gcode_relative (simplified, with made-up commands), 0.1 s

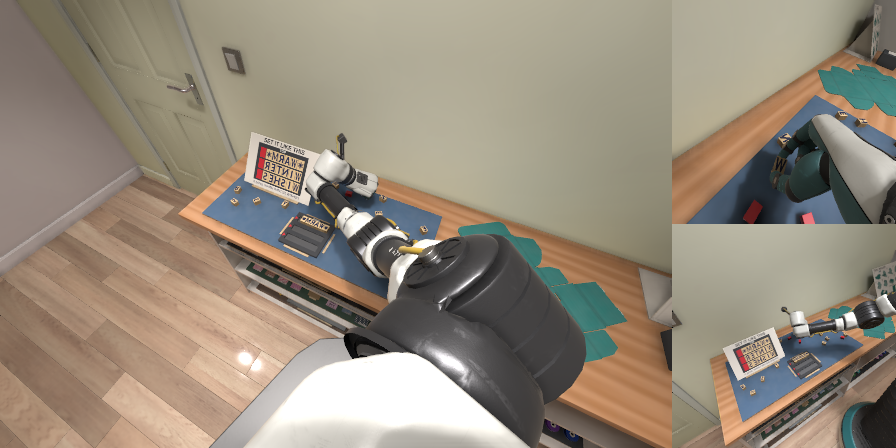R 419 -613 68, 23 -34 -91, -82 -57 1, 8, tips 15 30 124, 15 62 125, 6 44 68, -10 40 61, -21 40 55. Base. Head -47 52. Camera 46 -60 726, 41 -45 -79, -73 -68 0

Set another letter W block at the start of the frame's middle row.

G91 G1 X-1.1 Y17.7 Z0.8 A0.1 B-0.1 C5.0 S0.0
M100 (middle) 0.0 0.0 -1.7
M100 (ring) 0.0 0.9 -1.4
M100 (little) -0.3 1.3 -1.8
